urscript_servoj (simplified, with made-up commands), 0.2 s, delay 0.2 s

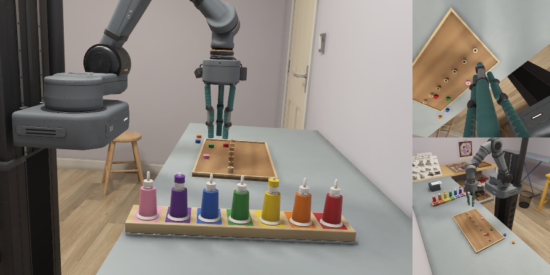R joints -76 81 18 116 -15 53 -15, 414 124 115, 1 -1 -100, -4 -100 1, 30. Torso joints 708. Base. Camera 431 -923 335, -5 97 -22, 100 6 5
servoj([-1.3326, 1.4103, 0.3186, 2.0238, -0.2609, 0.9196, -0.2637])
rq_move(196)
set_torso([0.708])
set_base([0.000, 0.000, 0.0000])

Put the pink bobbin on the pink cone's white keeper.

servoj([-1.5446, 1.3687, 0.4133, 2.0236, -0.2233, 0.8130, -0.2426])
set_base([0.000, 0.000, -0.0001])
